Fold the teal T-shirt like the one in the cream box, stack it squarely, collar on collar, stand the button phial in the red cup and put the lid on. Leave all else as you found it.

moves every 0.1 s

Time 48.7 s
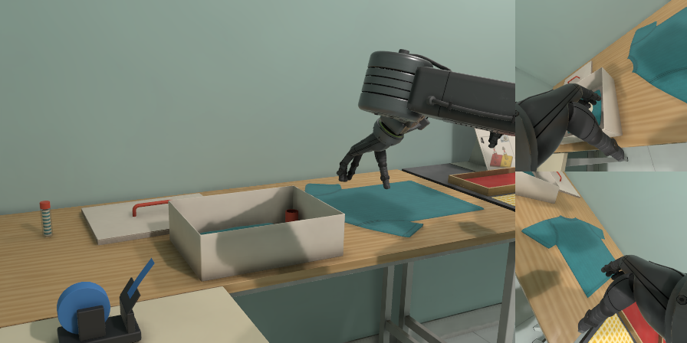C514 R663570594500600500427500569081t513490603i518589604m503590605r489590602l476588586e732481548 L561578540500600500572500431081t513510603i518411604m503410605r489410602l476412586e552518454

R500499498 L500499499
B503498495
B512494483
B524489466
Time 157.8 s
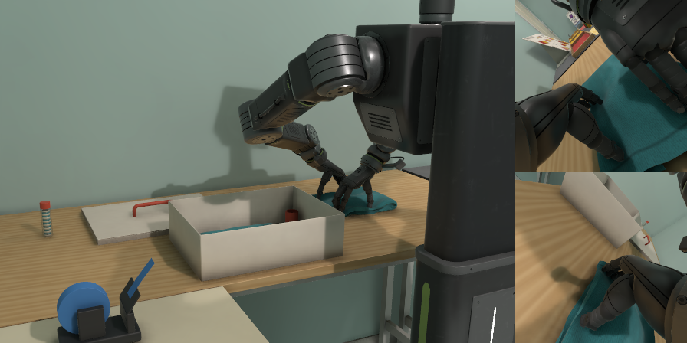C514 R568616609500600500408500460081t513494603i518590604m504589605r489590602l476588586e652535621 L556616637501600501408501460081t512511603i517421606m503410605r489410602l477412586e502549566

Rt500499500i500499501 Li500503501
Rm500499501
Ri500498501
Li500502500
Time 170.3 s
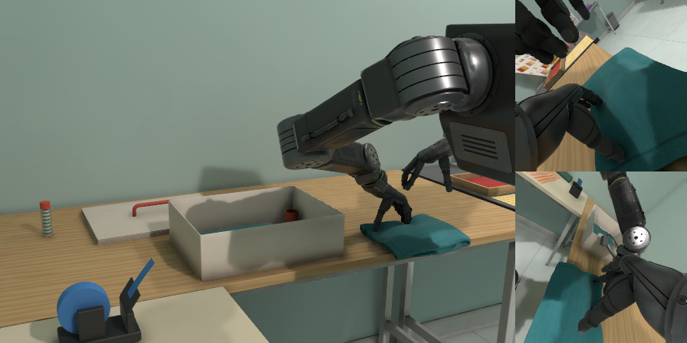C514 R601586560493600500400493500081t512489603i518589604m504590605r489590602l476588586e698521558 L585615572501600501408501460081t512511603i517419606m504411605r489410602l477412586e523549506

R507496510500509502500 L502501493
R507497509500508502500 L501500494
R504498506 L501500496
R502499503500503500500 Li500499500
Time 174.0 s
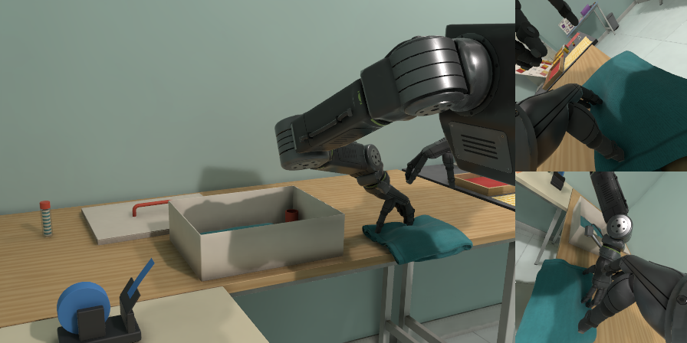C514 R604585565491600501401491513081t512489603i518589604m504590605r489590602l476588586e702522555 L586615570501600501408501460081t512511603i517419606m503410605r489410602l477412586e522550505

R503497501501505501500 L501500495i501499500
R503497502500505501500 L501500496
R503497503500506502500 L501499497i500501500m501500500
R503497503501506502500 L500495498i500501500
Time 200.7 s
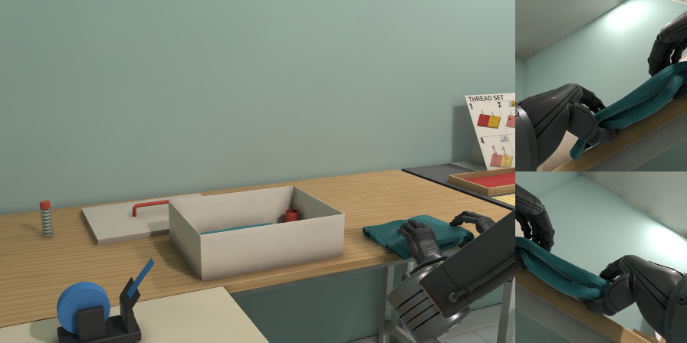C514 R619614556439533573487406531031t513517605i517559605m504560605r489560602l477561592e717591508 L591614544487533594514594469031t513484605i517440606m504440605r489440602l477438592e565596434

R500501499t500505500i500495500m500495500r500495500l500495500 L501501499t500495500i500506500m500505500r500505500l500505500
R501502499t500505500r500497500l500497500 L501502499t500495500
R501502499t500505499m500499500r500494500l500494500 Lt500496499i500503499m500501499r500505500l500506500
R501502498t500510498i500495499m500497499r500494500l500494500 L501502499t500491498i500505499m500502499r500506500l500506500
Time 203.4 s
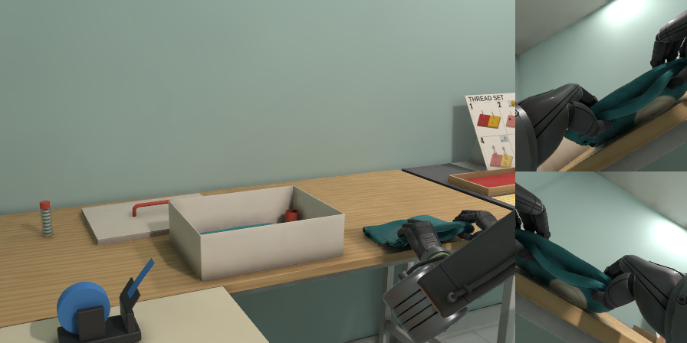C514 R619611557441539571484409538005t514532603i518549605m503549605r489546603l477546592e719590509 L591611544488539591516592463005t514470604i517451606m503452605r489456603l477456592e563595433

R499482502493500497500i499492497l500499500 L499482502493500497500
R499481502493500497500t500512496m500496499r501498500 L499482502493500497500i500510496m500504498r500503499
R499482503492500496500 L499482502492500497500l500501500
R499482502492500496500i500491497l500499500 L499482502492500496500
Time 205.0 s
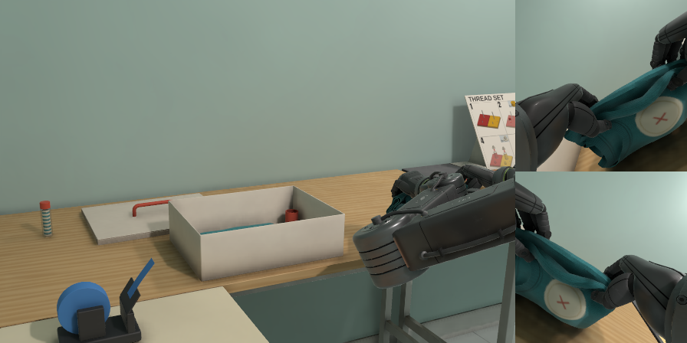C514 R617591562453577544469439573005t514531604i518548605m503547605r489544602l477544592e721570521 L588591550500576565531562428005t513470605i518452605m503453604r489456603l477457592e552577442

R497486506489500495500 L497486506488500495500
R498486506489500495500 L497486506489500495500
R498486506489500496500 L498486506489500496500
R498487506489500496500 L498487506489500496500
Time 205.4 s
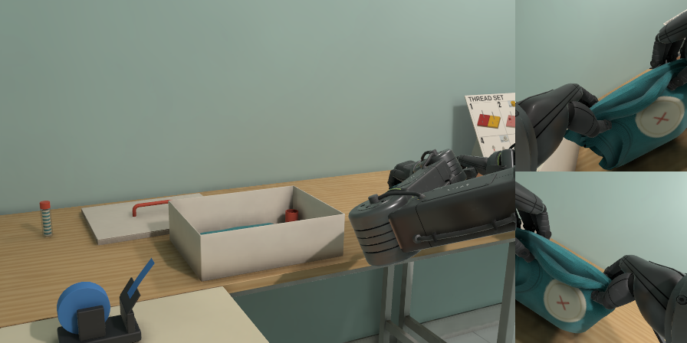C514 R616587564458584533465451580005t514531604i518548605m503547605r489544602l477544592e718564524 L587587552504584554535549420005t513470605i518452605m503453604r489456603l477457592e551570447

R498487506489500496500e491479508 L498487506489500496500
R498488505490500495500 L497488505490500495500
R498488505490500495500 L497488505490500495500
R498489505490500495500 L497489505490500496500
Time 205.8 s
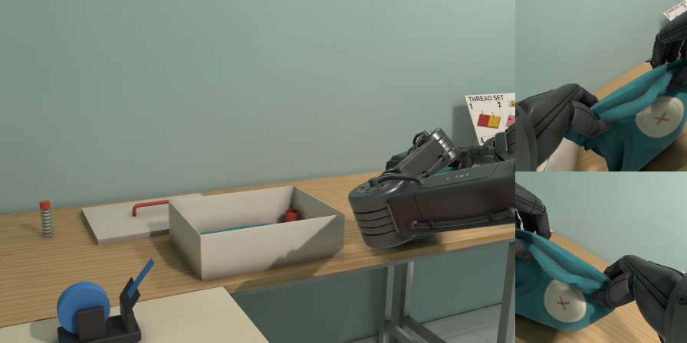C514 R615583566462590522463463585005t514531604i518548605m503547605r489544602l477544592e716557526 L586583554509590543537537415005t513470605i518452605m503453604r489456603l477457592e551565451

R498490506491500496500 L498489505491500496500
R498490506491500496500 L498490505491500496500
R498491505492500497500 L498491505491500496500
R498491504492500497500 L498491505492500497500
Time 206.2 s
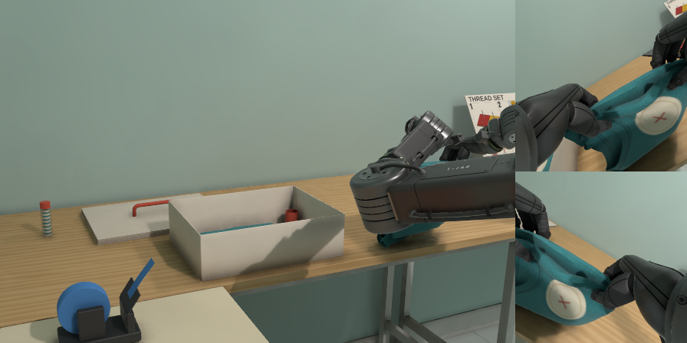C514 R614580568467594512462475589005t514531604i518548605m503547605r489544602l477544592e712553527 L586580556514593533539525411005t513470605i518452605m503453604r489456603l477457592e552560455

R498492504492500497500 L498492504492500497500
R498492504493500497500 L498492504493500497500
R498493503493500497500 L499493503493500497500
R499494503494500497500 L499494503494500497500e504489509
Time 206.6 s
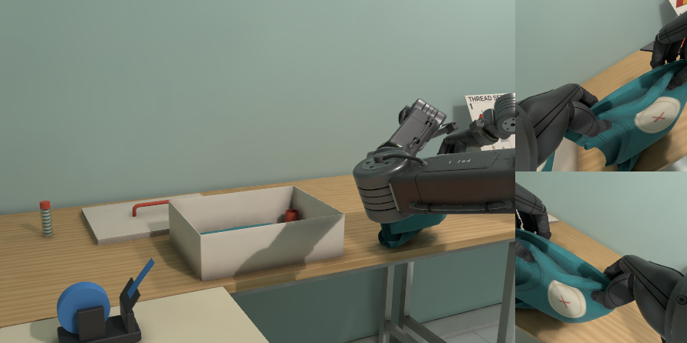C514 R613578570470595504461484591005t514531604i518548605m503547605r489544602l477544592e709550528 L585578557518595524539516409005t513470605i518452605m503453604r489457603l477457592e553557458

R499494503494500498500 L499494503495500498500
R499495502495500498500 L499495502495500498500
L500496501
hold
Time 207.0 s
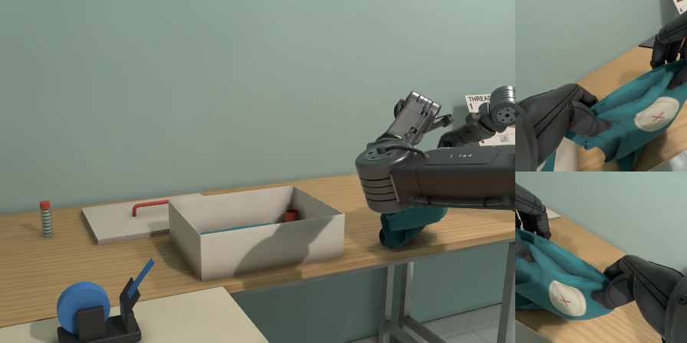C514 R613577571473596498460491591005t514531604i518548605m503547605r489544602l477544592e707549528 L585577558520596518540509409005t513470605i518452605m503453604r489457603l477457592e554554460

hold
hold
R500499499
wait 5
R501496499e499493500 L500496499e501497501
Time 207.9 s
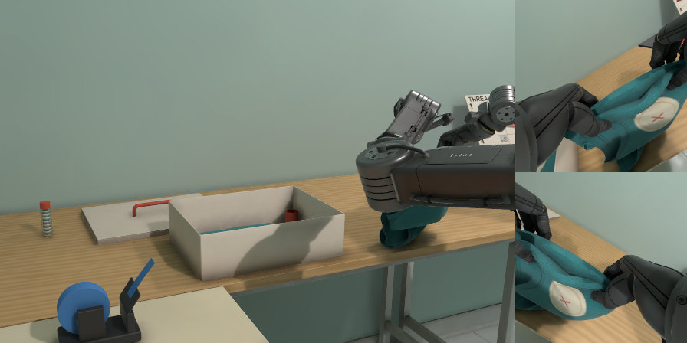C514 R613577571473596498460491591005t514531604i518548605m503547605r489544602l477544592e707549528 L585576558520596518540509409005t513470605i518452605m503453604r489457603l477457592e554554461

R501490499e499488500 L500490499e501491501
R501482499e499481500 L500482499e501483501
R501475499e498476500 L501475498e501477502
R501468499e497473500 L501468498e501473502
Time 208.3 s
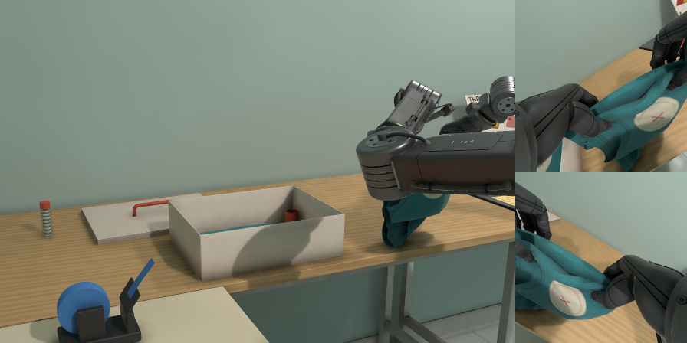C514 R613570571473596498460491591005t514531604i518548605m503547605r489544602l477544592e707543529 L585570558520596518540509409005t513470605i518452605m503453604r489457603l477457592e554549461

R501469499e497473500 L501469499e502473502
R500470499e497472500 L500470499e502472502
R500471499e498472500 L500471499e501472502
R500474499e498475500 L500474499e501475501
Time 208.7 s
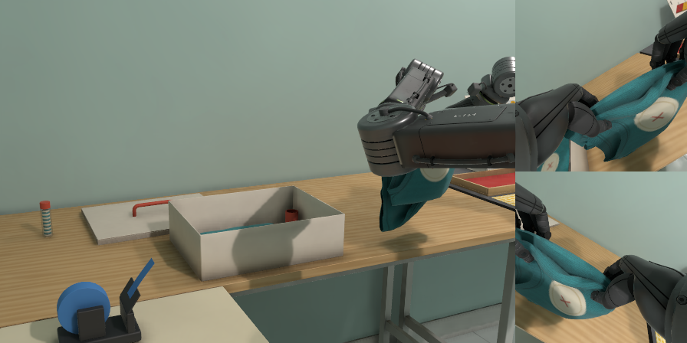C514 R613560571473596498460491591005t514531604i518548605m503547605r489544602l477544592e707533529 L585560558520596518540509409005t513470605i518452605m503453604r489457603l477457592e554539461

R501473499e498476500 L500474499e501475502
R501475499e498477500 L500476499e502477501
R501474499e498475500 L501474499e502475501
R500473498e498473500 L501473498e502474501
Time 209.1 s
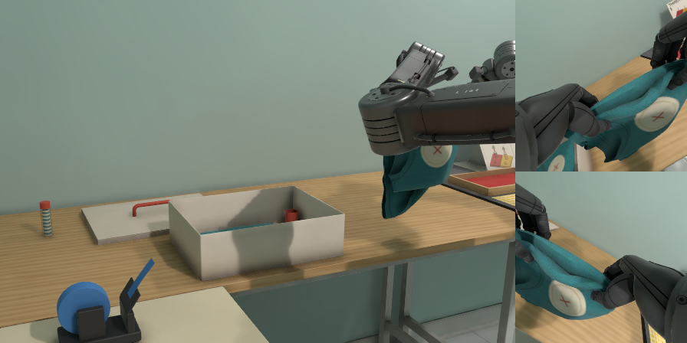C514 R613552571473596498460491591005t514531604i518548605m503547605r489544602l477544592e707525529 L585551558520596518540509409005t513470605i518452605m503453604r489457603l477457592e555531461

R500472498e498472500 L501471498e501472501
R500473498e498473500 L500472498e501473501
R501476499e498476500 L500476499e501475501
R501483499e498481500 L500484499e501481501
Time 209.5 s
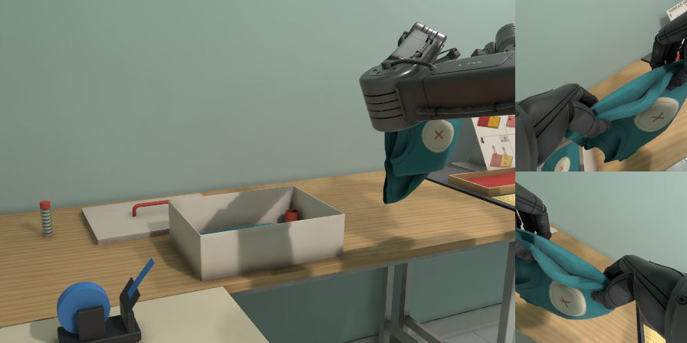C514 R613543571473596498460491591005t514531604i518548605m503547605r489544602l477544592e707515529 L585543558520596518540509409005t513470605i518452605m503453604r489457603l477457592e554522461

hold
hold
L501498499
hold
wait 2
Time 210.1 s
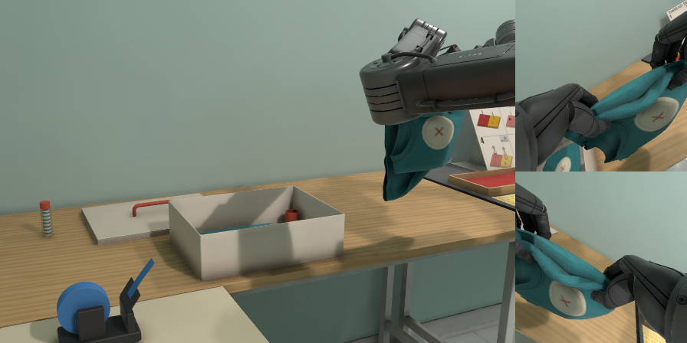C514 R613542571473596498460491591005t514531604i518548605m503547605r489544602l477544592e707513529 L585542558520596518540509409005t513470605i518452605m503453604r489457603l477457592e554519461

hold
hold
R500499498 L500499498
R497497496 L497497496
R493495492499499499500 L493495492
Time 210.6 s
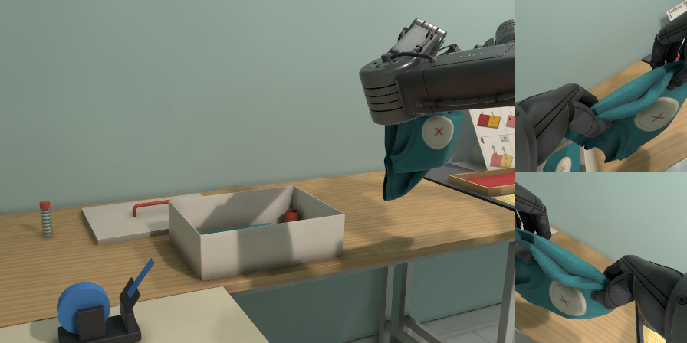C514 R612541570473596497460491591005t514531604i518548605m503547605r489544602l477544592e707513529 L584541558520596518540509409005t513470605i518452605m503453604r489457603l477457592e554519460

R489493489 L489493489499500499500
R486492486 L486492486
R484491484499500500500 L483492484498500499500
R483491483498500500500 L482491484
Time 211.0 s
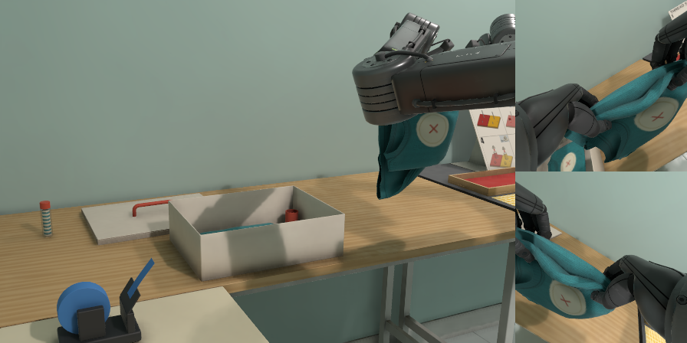C514 R607539566474596496460493591005t514531604i518548605m503547605r489544602l477544592e703511529 L579539553521596517540507409005t513470605i518452605m503453604r489457603l477457592e551518457

R483491484 L483491484498500499500
R484491485499500499500 L484491485
R486492486499500499500 L486492486
R489493488 L488493488499500500500
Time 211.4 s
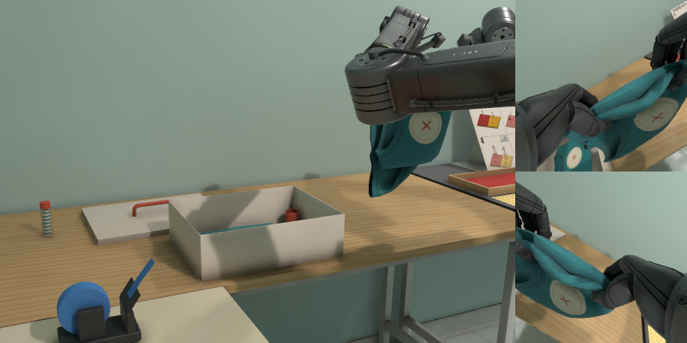C514 R602536561475597495460495591005t514531604i518548605m503547605r489544602l477544592e697510528 L573536548522596516540506409005t513470605i518452605m503453604r489457603l477457592e547517452

R494495492 L493496492
hold
hold
R501499499
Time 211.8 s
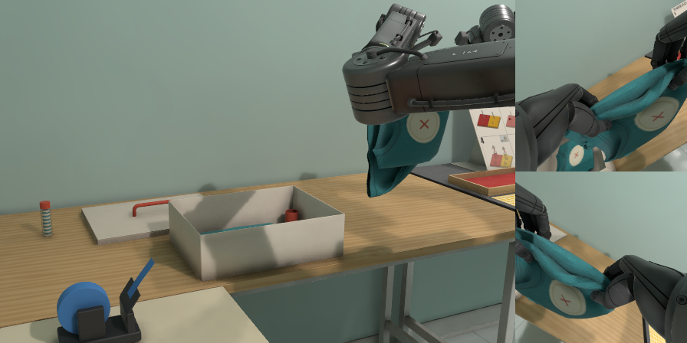C514 R601536560475597494460495591005t514531604i518548605m503547605r489544602l477544592e696509528 L572536547522596515540505408005t513470605i518452605m503453604r489457603l477457592e546517450

hold
hold
B501501500
B505506500
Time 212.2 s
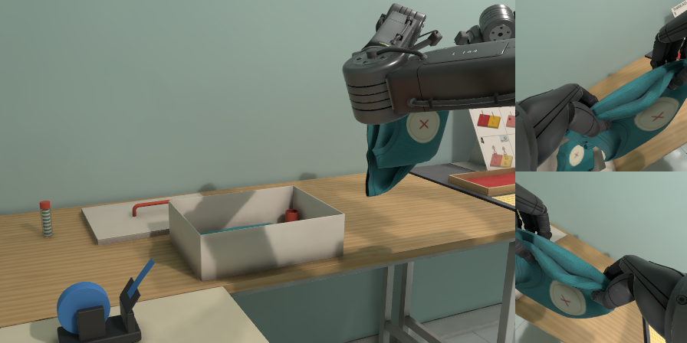C514 R600536560474597494460495591005t514531604i518548605m503547605r489544602l477544592e695509528 L572536547522596515540505408005t513470605i518452605m503453604r489457603l477457592e546517450

L501499499 B511514500
B517523500
B523531500
B528538500
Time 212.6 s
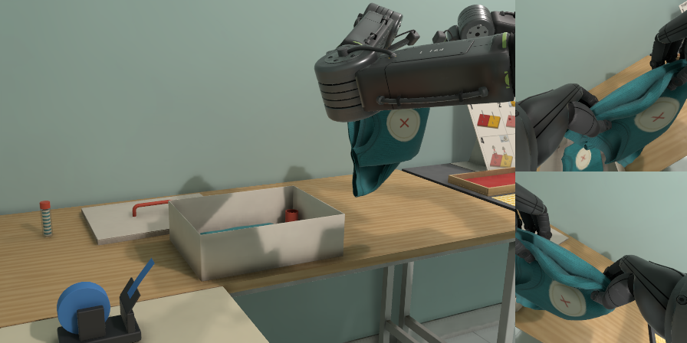C514 R587536563474596494460495591005t514531604i518548605m503547605r489544602l477544592e684510531 L559536551522596515540505408005t513470605i518452605m503453604r489457603l477457592e535517453

B532544500
B536548500
B539551500
B540553500
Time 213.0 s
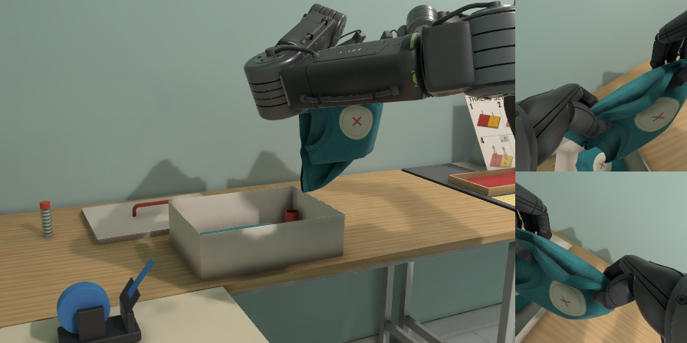C514 R561536569474597494460495591005t514531604i518548605m503547605r489544602l477544592e659509537 L532536556522596515540505408005t513470605i518452605m503453604r489457603l477457592e510517459

B540553500
B539552500
B537550500
B534547500
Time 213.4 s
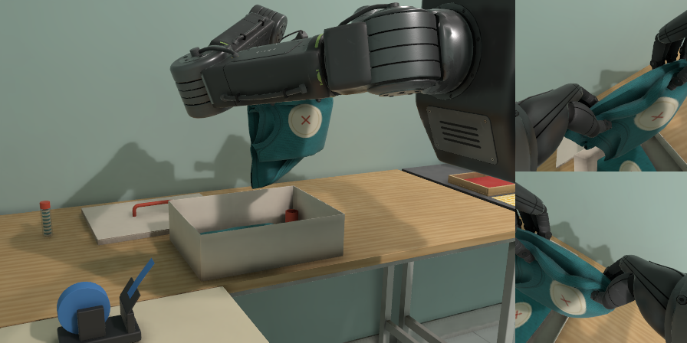C514 R533536575475597494460495591005t514531604i518548605m503547605r489544602l477544592e631509543 L504536563522596515540505408005t513470605i518452605m503453604r489457603l477457592e482517465

B531541501
B526535501
B521528500
B515520499
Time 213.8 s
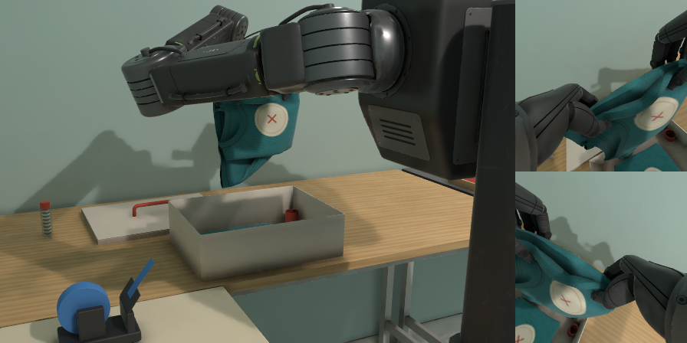C514 R515536579475597494460495591005t514531604i518548605m503547605r489544602l477544592e612509547 L487536567522596515540505408005t513470605i518452605m503453604r489457603l477457592e463517469

B509511500
hold
hold
hold
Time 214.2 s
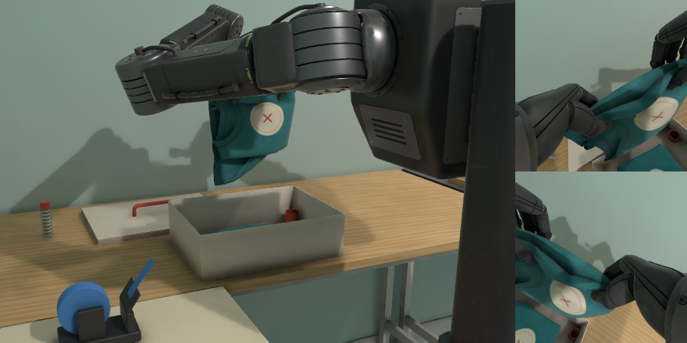C514 R514535580474596494460495591005t514531604i518548605m503547605r489544602l477544592e609509548 L486535567522596515540506408005t513470605i518452605m503453604r489457603l477457592e459517470

hold
hold
hold
hold
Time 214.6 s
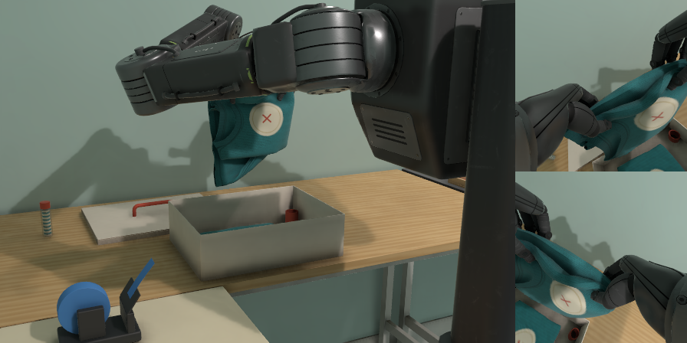C514 R513536580475597494460495591005t514531604i518548605m503547605r489544602l477544592e608509548 L485536567522596515540505408005t513470605i518452605m503453604r489457603l477457592e459517470

hold
hold
hold
hold
